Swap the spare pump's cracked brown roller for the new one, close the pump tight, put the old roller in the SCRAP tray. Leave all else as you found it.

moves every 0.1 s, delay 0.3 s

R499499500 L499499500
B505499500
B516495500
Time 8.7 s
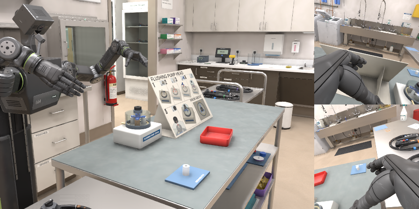C514 R438540470556558559566512426081t513490603i518589604m503590605r489590602l476588586e329543448 L474539622507561421401514502081t513510603i518411604m503411605r489410602l476412586e402563695

B527492500
B530491500
R504503497 L504502497 B523493500
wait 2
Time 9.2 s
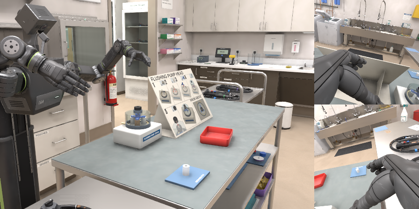C514 R444539466556558559566512426081t513490603i518589604m503590605r489590602l476588586e335543445 L480539618507561421401514502081t513510603i518411604m503411605r489410602l476412586e407563692

hold
hold
hold
hold
hold
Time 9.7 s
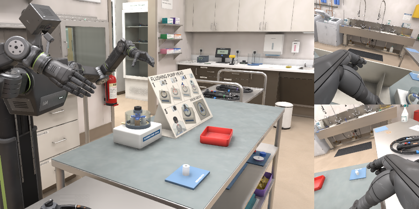C514 R447539464557558559566511426081t513490603i518589604m503590605r489590602l476588586e339542442 L483538616507561421401514502081t513510603i518411604m503411605r489410602l476412586e412564688

hold
hold
hold
hold
hold
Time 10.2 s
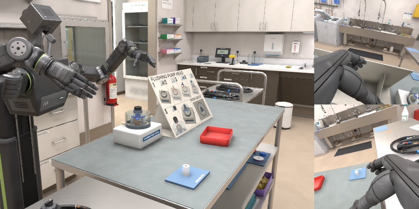C514 R448540463556558559566512426081t513490603i518589604m503590605r489590602l476588586e339543442 L484539616507561421401514502081t513510603i518411604m503411605r489410602l476412586e412563689

hold
hold
Ri501500500r500489501l500497502
Rm501500500r500467495l501480506
Ri502500500m502500500r501448473l505453495
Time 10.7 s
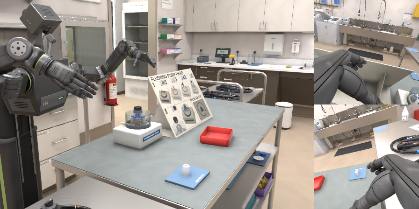C514 R448540463556558559566512426081t513490603i518589604m503590605r489590602l476588586e340543442 L484539616507561421401514502081t513510603i518411604m503411605r489410602l476412586e412563689

Rr502456458l506449471
Rr502478460l504467461
Rr501496478l501491472
Rl500500489
Rr500500498
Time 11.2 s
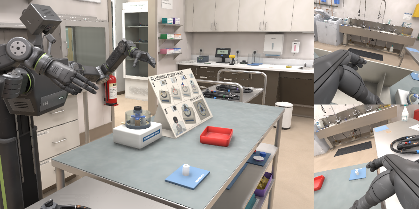C514 R448540463556558559566512426081t513490603i520589604m505590605r491534570l482535572e340543442 L484539616506561421401514502081t513510603i518411604m503411605r489410602l476412586e412563689

R499499502501500500500r500500499l501500498
R501497507506500499500r500500499
R505493516515499497500
R509488526526498496500l500500498
R512482535538498495500
R513475543550497496500
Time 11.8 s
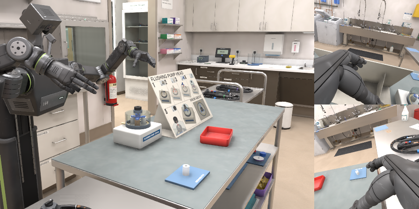C514 R448540464556557560566513426081t513489603i520589604m505590605r492534556l482532552e340543442 L484539616507561421401514502081t513510603i518411604m503411605r489410602l476412586e412563689

R513467548562496499500
R513459548574495503500
R513453545583494510500e528507496 Le501500500
R515449539592492517500e531506498
R517450531598489526500e535504498
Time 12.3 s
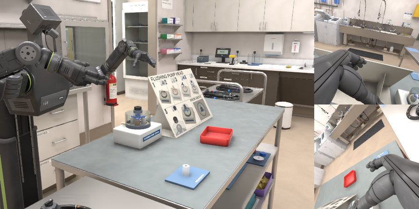C514 R454530480556511582569548446081t513489603i520589604m505590605r492534556l482532550e345545440 L484539616507561421401514502081t513510603i518411604m503411605r489410602l476412586e412563689

R521456523603485534500e537502499 Le500500500
R526466516605482542500
R532480513606480549500
R536496515605479555500
R538513519603480559500e542492507
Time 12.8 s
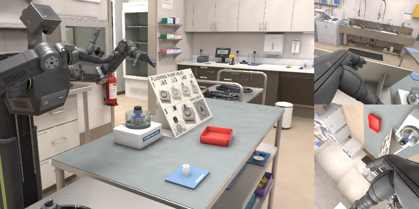C514 R462506495562429534542567562081t513489603i520589604m505590605r492534556l482532550e362547439 L484539616507561421401514502081t513510603i518411604m503411605r489410602l476412586e412564689

R537528525600482562500e542490509
R533541531596487563500e541487511
R526550535590493563500e538482513
R517556537581500562500e534482513
R507559537572507560500e531481514
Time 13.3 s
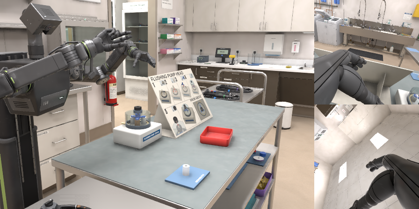C514 R478508500598488487507457590081t513489603i520589604m505590605r492534556l482532550e376545441 L484539616507561421401514502081t513510603i518411604m503411605r489410602l476412586e412563689

R498559535562513557500e528479515
R491556531551518553500e526481515
R486550525541521547500e523482515
R483543519531522541500e519484513
R482536514523520534500e515485512
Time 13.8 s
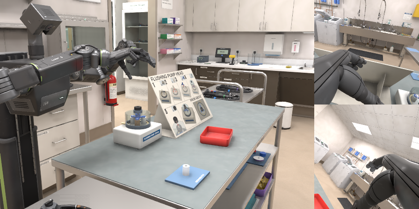C514 R484534516568568527570429504081t513489603i520589604m505590605r492534556l482532550e391538447 L484539616507561421401514502081t513510603i518411604m503411605r489410602l476412586e413564689

R483528509516517527500e511486510
R486520506511514520500
R490512503506509513500
hold
hold
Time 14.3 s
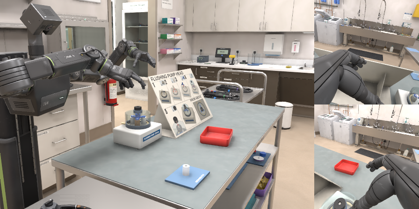C514 R477553526534580548590488457081t513489603i520589604m505590605r492534556l482532550e398532452 L484539616507561421401514502081t513510603i518411604m503411605r489410602l476412586e413564689

hold
hold
hold
hold
R498499499
hold
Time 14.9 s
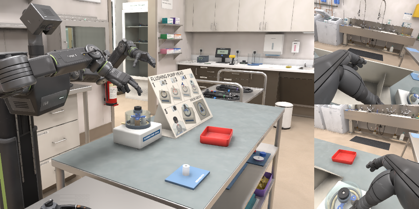C514 R475556526529582550587500450081t513489603i520589604m505590605r492534556l482532550e400530453 L484539616506561421401514502081t513510603i518411604m503411605r489410602l476412586e413564688

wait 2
R501502504496505504500t500502501i500495501m500497500e511488511
R503505509492511508500t500508501i500489501m500492500e520473524
R505507514489515511500t500511501i500486501m500488500e526460536
R507508515488516512500t500512501i500488500m500488500e525455543
R507508514488516513500t500512500i500489500m500488500e523455549
R507508513488516513500t500512500i500489500m500488500e520457553
R506507512488516513500t500511500i500496500m500489500e518461557
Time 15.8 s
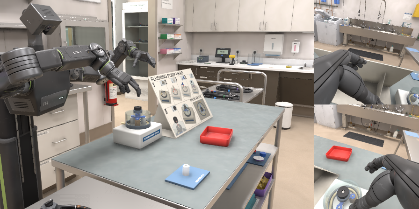C514 R476558529527587542581503442071t513497605i520578606m505582605r492534556l482532550e404523459 L484539616507561421401514502081t513510603i518411604m503411605r489410602l476412586e413564689

R506507512488516512500t500504500i500496500m500495500e517466561
R507508513487516512500t500503500m500497500e515471565
R507509513487516512500t500503499i500497499m500498499e512475570
R507508513487516513500t501515497i499491498m500492498r500500498l500501498e509480575
R507507512489515512500t500502500i500499500m500499500r500500499l500501500e506486575
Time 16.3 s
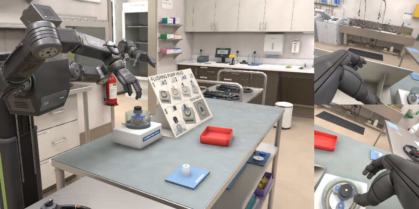C514 R479562534516597520565505424041t513512605i520566606m505565605r492534556l482532550e413506482 L484539616507561421401514502081t513510603i518411604m503411605r489410602l476412586e413564689

R505504509492511507500t500498501i500502501r500500501e503492555
R502501504496505503500m500504501r500500501l500500501e502497530
R499500500
hold
hold
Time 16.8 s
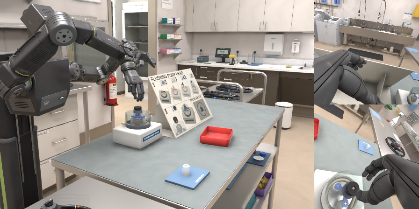C514 R482566539501600500545500411034t513517604i520563605m505563605r492534555l482533550e416497513 L484539616506561421401514502081t513510603i518411604m503411605r489410602l476412586e413563689

hold
R499511500
R499522500e512515496
R499528499e515519494
R499525499500501500500t500505500i500496500m500497500e513517495
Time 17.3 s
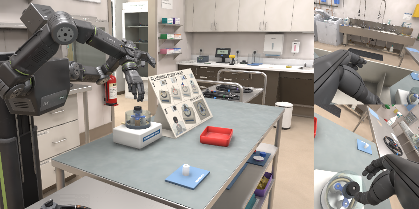C514 R482566539500600500545500410036t513515605i520564606m505564605r492534555l482533550e416497513 L484539616506561421401514502081t513510603i518411604m503411605r489410602l476412586e413564689

R499516499500504500500t500507500i500494500m500492500e508510502
R498507500500506500500t500507500i500494500m500490500e504504509
R498501500500505500500t500503500i500494500m500495500
Ri500499500m500499500
Rt500510497i500495498m500496498r500500499l501500499
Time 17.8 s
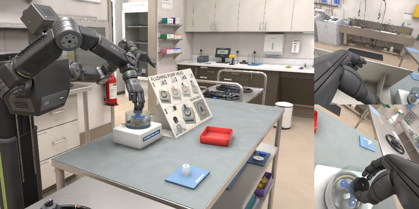C514 R482576539500600500543500410030t513518605i520561606m505561605r492534555l482533550e421502512 L485539616506561421401514502081t513510603i518411604m503411605r489410602l476412586e413563689

Rt501519494i499492497m499492496r500500497l501500498
Rt502524492i499489497m499489496
Rt501516495i499493498m500492497l500500498
Rt501515496r500500498l500500498
Rr500500498
Rr500500498l501500498
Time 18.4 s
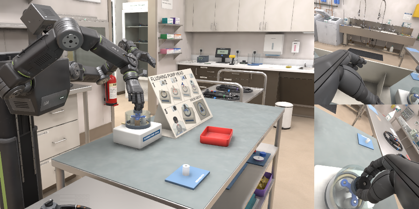C514 R482576539500600500539500408023t513522604i520557605m505558605r492534553l482533548e421502514 L484539616506561421401514502081t513510603i518411604m503411605r489410602l476412586e413564689

hold
Rr500500498l500500498
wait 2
R498500498500490500500r500501498l500501498e500502489
R498499498500480500500
R498499498500473500500
R498499499501469500500t500517495i499492498r500501499l500501499
R499499499501457500500t500519494i499491498m499492497
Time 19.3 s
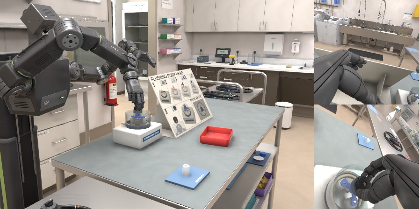C514 R482576539500600500541500409023t513522604i520557605m506557605r492534549l482533544e421502513 L484539616506561421401514502081t513510603i518411604m503411605r489410602l476412586e413564689

R498500499501444500500t500521493i499490498m499491497e493514439
R498499499501434499500t500522492i499490497m499490496r499501500e492526427
R498499498501430499500
R498499499501429499500t500521493i498489497
R498499499500429499500
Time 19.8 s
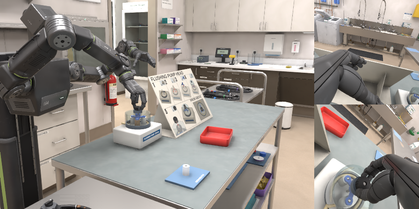C514 R482576539499600500582501443022t514522604i520557605m505557605r492535547l482535543e418502498 L484539616506561421401514502081t513510603i518411604m503411605r489410602l476412586e413564689

R499499499501430499500
R499499498501430499500
R500499498502430499500
R500499498502429500500e520553500
R499499499503429500500e526541517
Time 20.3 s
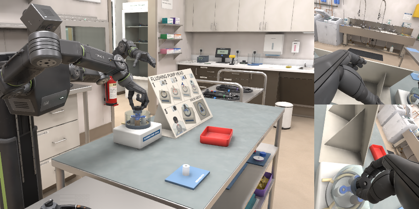C514 R482576539499600499591502542022t513522604i519557605m504558605r491536547l482535543e414516473 L485539616507561421401514502081t513510603i518411604m503411605r489410602l476412586e413564689

R499499499503432500500t499516496i499491498m500492498
R499499500503448500500t499505499i500497499m500497499e523516530
Rt500499500i500501500m500501500
R498499500500508500500t500499500i500501500e497493497
R498500499499539500500t499499500i500502500m500502500e481482478
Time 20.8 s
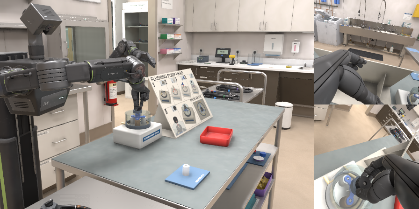C514 R482576539500600499512501599022t514522604i519557605m504557605r491536547l482535543e422535473 L484539616507561421401514502081t513510603i518411604m503411605r489410602l476412586e413564689

R498499499500560500500t499498500i500503500m500503500
R498499499501567499500t499494500i500506500m500506500r500499501l500500501e471454482
R498498500502569499500t499493500i500508500m500507500r500499504
R498498501502568499500i500505500m501504500r500499503l501498504
R497499501501567499500i500502500m501502500r500499506l500499503
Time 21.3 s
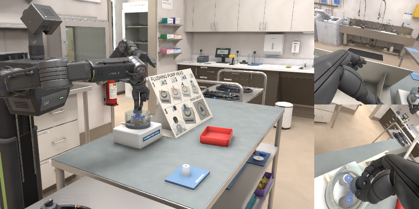C514 R482576539500600498525502597028t514519605i520560605m504560605r491536547l482535543e420532472 L484539616506561421401514502081t513510603i518411604m503411605r489410602l476412586e413564688

R498499500501567499500l501499505
R499498498500568499500l500499503
R500498498500570498500r500500502l501499503e512482548
R501498498499571498500e521499544
R500499499498571498500t500502500i500498500m500499500e523503552
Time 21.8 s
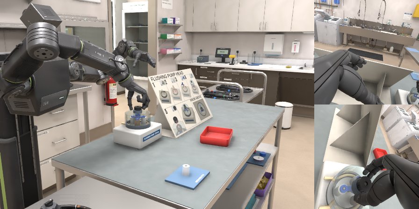C514 R482576540498600500595502532041t513513605i520567605m505566605r491534553l482534547e412506480 L484539616506561421401514502081t513510603i518411604m503411605r489410602l476412586e413564688

R499499499498571499500t500508500i500493500m500493500e521502561
R498499500498570500500t500512500i500488500m500488500e516502566
R497498501498552500500t500503500i500496500m500496500e511503553
R498498501499530499500t501507498i500498499m500499499r500500499
Rt502514496i499496498m499497498r500500497l500500498
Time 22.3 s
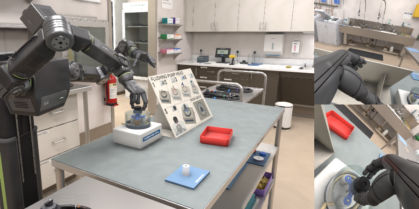C514 R482576539500600501576501435037t513515605i520564606m505564605r491534555l482533550e418502500 L485539616506561421401514502081t513510603i518411604m503411605r489410602l476412586e413564689

Rt502518495i499493498m499494498
Rt501513497i499495499m500495499l501500498
Rt501515496i499495499m500495499r500500498l501501498
R498499498499491501500t502517495i499494499m500494498r500500498
R498499498500470500500t502519494i499491498m500492497r500500498l500500498e496498474
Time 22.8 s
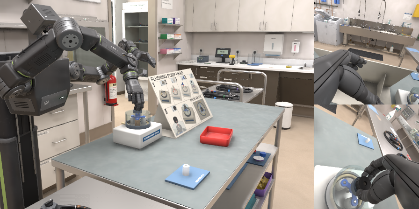C514 R482576539501600500539500408024t513522604i519558605m505558604r491534553l482533548e421502513 L484539616506561421401514502081t513510603i518411604m503411605r489410602l476412586e413563689

R499499498500450500500i499490498r500500498l500500498
R498499498501437500500r500500498e488502441
R498499499500432500500t500519494i499491498m500493498r500501498l500501498e488511434
R499499499500431500500r500501498
R499499499500430499500
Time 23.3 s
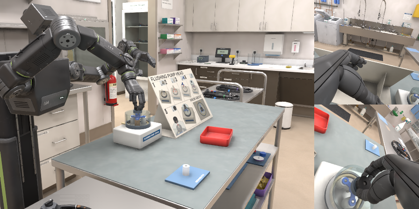C514 R482576539500600500562500422023t513522604i519557605m505557604r492534550l482533545e419501506 L484539616506561421401514502081t513510603i518411604m503411605r489410602l476412586e413563689

R498499499501430499500e487529445
R498499499501430499500
R499499499501430499500
R500499499502431499500
R500499499502431499500
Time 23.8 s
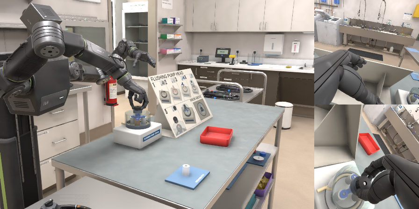C514 R482576539499600499599501510022t513522604i519557605m505558605r492535548l482534543e414508480 L484539616506561421401514502081t513510603i518411604m503411605r489410602l476412586e413564688

R500499499502430500500e523554503
R499499499502429500500e528540521
R499499500503436500500t500511498i500494499m500495499
R498499500503455500500t500502500i500499500m500499500e522512528
R498499500502482500500t500499500i500501500m500501500
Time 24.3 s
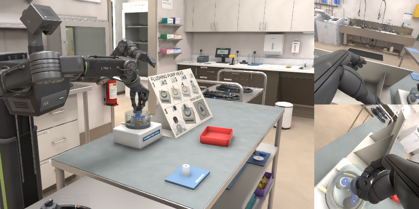C514 R482576539499600498535502594022t513523604i520558605m505558605r492535548l482534543e420533472 L484539616507561421401514502081t513510603i518411604m503411605r489410602l476412586e413564688

R498499500500518500500t500499500i499502500m500502500
R498499499499547500500t499499500i500502500m500503500e478477476
R498499499500563499500t499498500i500503500m500503500
R498498499501568499500t500493500i500507500m500507500r500500502l500500501e471447488
R498498501502568499500i500506500m500505500r500498503l501498502
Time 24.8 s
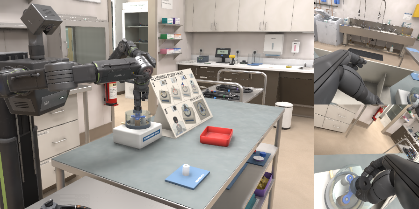C514 R482576539499600500495500600026t513520604i520559605m505559605r492535548l482534543e424535476 L485539616506561421401514502081t513510603i518411604m503411605r489410602l476412586e413564688

R498498501502568499500r500499505l500499504
R498499500501567499500r500500503e487435544
R498499499500567499500r500500502l500500502e497457545
R499498498499569498500r500500502l500500501e508478542
R500498498499570498500l500500501
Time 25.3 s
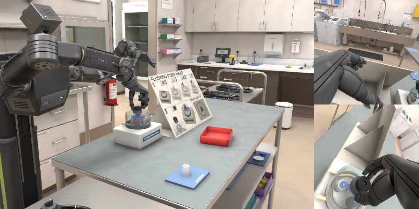C514 R482576539499600499579502561040t512513605i520566606m505566605r492533551l482533546e413513474 L484539616506561421401514502081t513510603i518411604m503411605r489410602l476412586e413564688

R501498498499571498500l500500501
R500498499499571498500t500504500i500496500m500497500r500500502l500500502
R499498501498571499500t500509500i500491500m500491500e521505560
R498499501498566500500t500512500i500488500m500488500e516506561
R497499501498545500500t501506499i500497499m500498499r500501500
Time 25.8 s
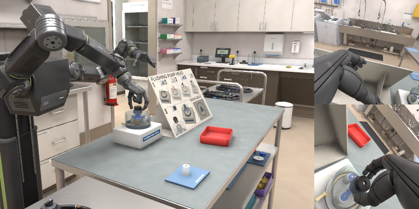C514 R482576539499600501594502465041t512513605i520566606m505566605r492533554l482533548e415501493 L484539616506561421401514502081t513510603i518411604m503411605r489410602l476412586e413564689

Rt501510497i499497498m500498498r500500498l501500498
R498499499499508500500t503516495i499495498m500495497
Ri499492498m500493498r500500497
Rt502516496i499491498m500492498l501500498
Rt502517495i499491498r500500498
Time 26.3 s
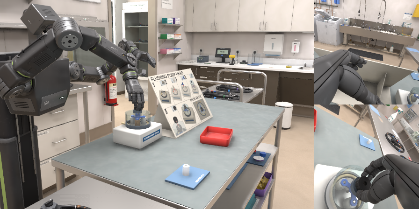C514 R482576539500600500541500409025t512521604i520559605m505559604r492534555l482533549e420502513 L485539616506561421401514502081t513510603i518411604m503411605r489410602l476412586e413564689

R499499499500486500500i499491498r500500498l500500498
R499499499500464500500t502518495r500500498l500500498e493495470
R499498499500445499500r500500498
R498499499501435500500e488505437
R498499499501431500500r500500498l500501498
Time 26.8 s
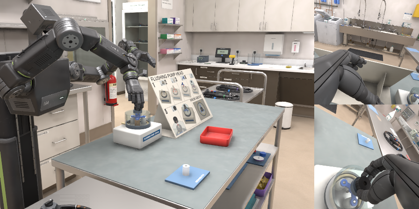C514 R482576539500600500542500409023t512522604i520557605m505557604r492533552l483533546e420502513 L484539616506561421401514502081t513510603i518411604m503411605r489410602l476412586e413564689

R499499499501431500500
R498499500501430499500
R498499500501431499500
R498499499501431499500t501517495r500501499l500501499
R499498499501431499500
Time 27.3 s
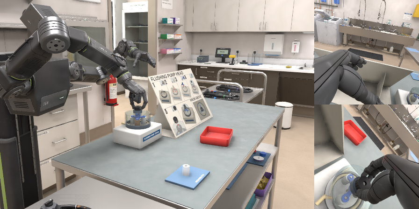C514 R482576539499600500597501476022t513522604i520557605m505556604r492533549l482534544e415504489 L484539616506561421401514502081t513510603i518411604m503411605r489410602l476412586e413564689

R499498499502431499500
R499499499502431499500e518558491
R499499499502430500500r499501499e525548510
R499499500502430500500t501516496r499501500e529533527
R498499500502442500500t500507498i499495499m500496499
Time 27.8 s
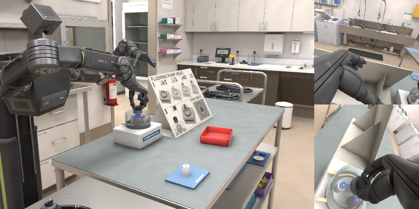C514 R482576539499600498572502570022t512522604i520557605m505557604r492534548l482535543e415522470 L485539616507561421401514502081t513510603i518411604m503411605r489410602l476412586e413564688

R498499500502461500500t499500500i500499500m500500501r501499500e519510526
R498499500501494500500t500499500i500501500m500501500r501499500
R498499500500528500500t500499500i500502500m500502500e487485485
R498499499499553499500t500499500i500503500m500503500
R498499499500566499500t500498500i500504500m500504500
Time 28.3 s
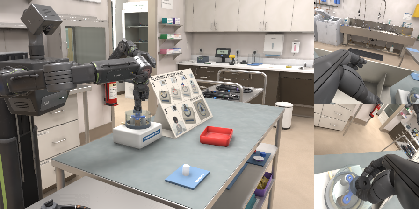C514 R482576539499600500489500599025t512521604i520558605m505558605r492534548l482535542e424536477 L485539616506561421401514502081t513510603i518411604m503411605r489410602l476412586e413564688

R497499500501569499500t500492500i500506500m500507500r499500503l500500502e472444494
R497498501501568499500t500493500r500499503l500499502
R498498500501567499500r499500506l500498505
R498498499501567499500r500500504l500499503e490440545
R499498498500568498500e499458548
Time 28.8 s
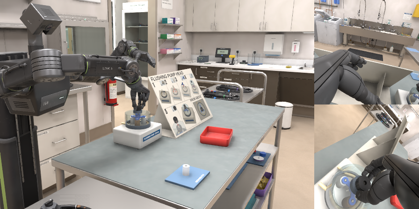C514 R482576539499600498555502584033t512517604i520563605m505562605r492534548l482535543e416524471 L484539616506561421401514502081t513510603i518411604m503411605r489410602l476412586e413564688

R500498498500569498500r500500502l500500501e510481543
R500498498499570498500l500500501e517493545
R500498499499571498500
R499499499498571498500t501506500i500495500m501496500r500500501l501500503
R499499500498571499500t501511500i500489500m501490500e520505562
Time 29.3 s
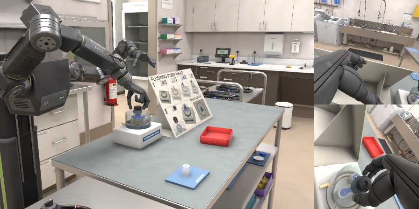C514 R482576539498600501600502500041t512512604i520566605m505566605r492534554l482533547e412501487 L484539616506561421401514502081t513510603i518411604m503411605r489410602l476412586e413564688

R498499500498561499500t500512500i500489500m500489500e514504559
R498499501498539499500t500503500i499499500m500499500
Rt501507498i499499499m500500499r500500499l500500499
Rt503513496i498494498m500497498r500500497l500500498
Rt503516495i499491497m500493497
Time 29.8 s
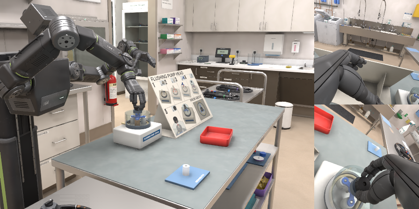C514 R482576539500600501553501415025t512519605i521557606m506558605r492533555l482533550e420502509 L484539616506561421401514502081t513510603i518411604m503411605r489410602l476412586e413564688

Rt502510498i499494499m500497499l500500498
R499498498500498500500t502514497i499491498m500494499r500500498l500500498
R499498498500480500500t502512497i499493498m499496499r500500498e497499481
R499499498500458500500i499493498r500500498l501500498
R498499499501441500500r500500498e489499445
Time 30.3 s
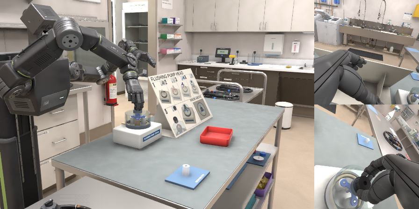C514 R482576539500600500539500408023t512522604i520558605m506558604r492533553l482533548e421502514 L484539616507561421401514502081t513510603i518411604m503411605r489410602l476412586e413564689

R498498499501433500500t501515496i499493498m500496499r500500498l500500498e488507435
R498498499501431500500t501517495i499491498m501495499r500500498
R499498499501431499500t500518495i499490498r500501498l500500498
R498499499501431499500m500494498l500501498e487526443
R498499500501430499500
